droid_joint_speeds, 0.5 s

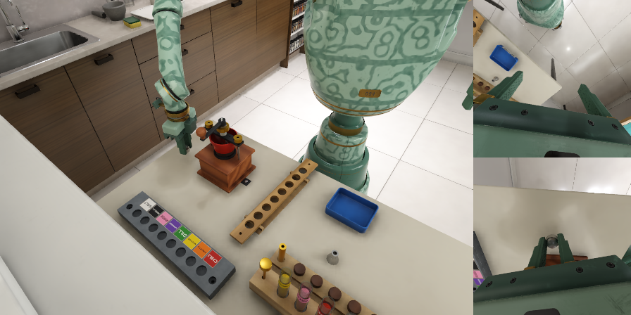R joints 18 93 -58 101 98 -53 -49, 272 -540 52, 1 1 -100, -96 27 0, 23. L joints 102 48 -90 126 135 -113 115, 362 181 308, 0 1 -100, 0 100 1, 110. Torso joints 409. Base. Camera 917 -271 654, -71 -12 -70, -13 99 -4

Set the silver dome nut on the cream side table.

[-0.04, -0.19, -0.03, -0.18, -0.10, 0.06, 0.23, 1.00, 0.00, 0.00, 0.00, 0.00, 0.00, 0.00, 0.00, 0.00, 0.000, 0.000, 0.000, 0.000]
